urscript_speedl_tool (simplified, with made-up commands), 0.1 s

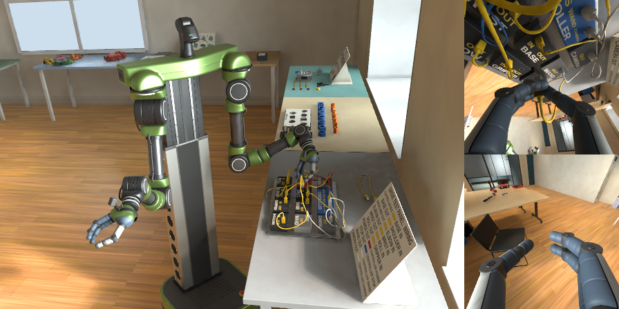R -480 798 1084, -67 34 -66, -72 -8 69, 25, tips 0 -21 146, 12 20 147, -12 20 147. L 285 984 1738, -27 82 -50, 66 -22 -72, 0, tips 0 8 143, 12 1 141, -12 -16 147. Base. Camera 1147, -2 43 90, 100 6 0

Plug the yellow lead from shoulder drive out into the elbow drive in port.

right: speedl(in_tool([0.000, 0.000, 0.000, 0.00, 0.00, 0.00]), a=5)
right: rq_move(205)
right: set_thumb([0.000, 0.000, 0.000])
right: set_index([0.000, 0.000, 0.000])
right: set_middle([0.000, 0.000, 0.000])
left: speedl(in_tool([0.000, 0.000, 0.000, 0.00, 0.00, 0.00]), a=5)
left: rq_move(255)
left: set_thumb([0.000, 0.000, 0.000])
left: set_index([0.000, 0.000, 0.000])
left: set_middle([0.000, 0.000, 0.000])
set_base([0.000, 0.000, 0.00])
